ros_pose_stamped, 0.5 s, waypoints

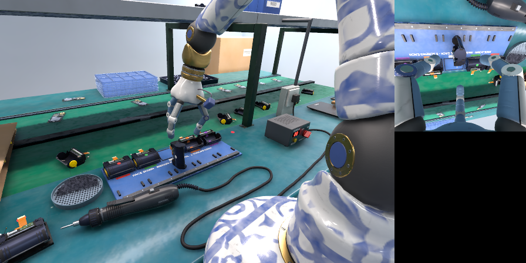R 503 -34 133, 13 17 -98, 50 84 21, 85, tips 0 -51 147, 44 25 147, -44 25 147. Base. Camera 41 283 399, 69 -57 -44, -63 -78 3
pose: {position: {x: 0.5032, y: -0.0340, z: 0.1333}, orientation: {x: 0.266, y: 0.958, z: 0.099, w: 0.041}}
gripper: {position: 0.0850}
thumb: {thumb_x: 0.0000, thumb_y: -0.0509, thumb_z: 0.1466}
index: {index_x: 0.0435, index_y: 0.0251, index_z: 0.1467}
middle: {middle_x: -0.0436, middle_y: 0.0251, middle_z: 0.1465}
base: {forward: 0.0000, left: 0.0000, turn_left: 0.000}

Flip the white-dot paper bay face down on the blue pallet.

pose: {position: {x: 0.5059, y: -0.0118, z: 0.1255}, orientation: {x: 0.392, y: 0.905, z: -0.138, w: 0.087}}
gripper: {position: 0.0851}
thumb: {thumb_x: 0.0000, thumb_y: -0.0511, thumb_z: 0.1466}
index: {index_x: 0.0439, index_y: 0.0252, index_z: 0.1467}
middle: {middle_x: -0.0431, middle_y: 0.0249, middle_z: 0.1466}
base: {forward: 0.0001, left: 0.0000, turn_left: 0.000}
